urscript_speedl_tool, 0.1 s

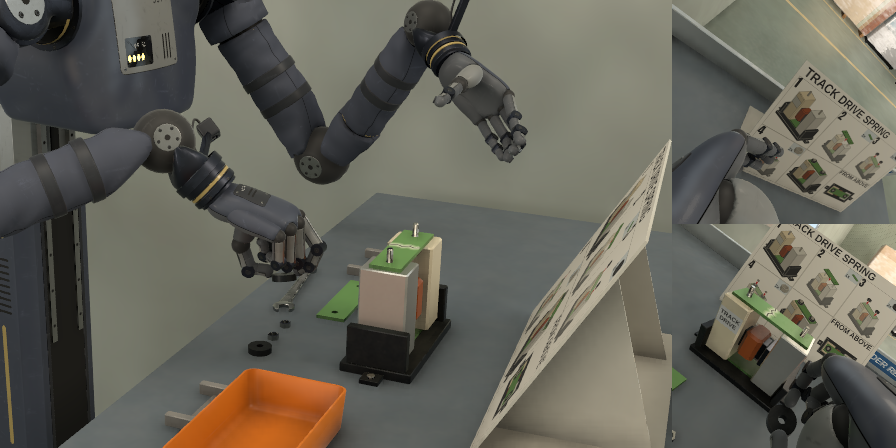R -47 480 1223, 20 98 9, 96 -18 -19, 14, tips 18 26 107, 17 66 108, 6 45 63, -10 43 56, -22 42 51. L 200 320 1407, -22 33 -92, -90 -44 5, 96, tips 15 12 123, 21 -106 124, 4 -106 125, -13 -107 122, -28 -104 102. Base. Camera 585, 1 32 95, 100 -3 0

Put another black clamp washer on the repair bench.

speedl(in_tool([-0.112, -0.115, 0.154, 0.45, 0.53, 0.06]), a=5) # right
rq_move(255) # right
set_thumb([0.000, 0.000, 0.000]) # right
set_index([0.000, 0.000, 0.000]) # right
set_middle([0.000, 0.000, 0.000]) # right
set_ring([0.000, 0.000, 0.000]) # right
set_little([0.000, 0.000, 0.000]) # right
speedl(in_tool([0.000, 0.000, 0.000, 0.00, 0.00, 0.00]), a=5) # left
rq_move(0) # left
set_thumb([0.000, 0.000, 0.000]) # left
set_index([0.000, 0.000, 0.000]) # left
set_middle([0.000, 0.000, 0.000]) # left
set_ring([0.000, 0.000, 0.000]) # left
set_little([0.000, 0.000, 0.000]) # left
set_base([0.000, 0.000, 0.00])
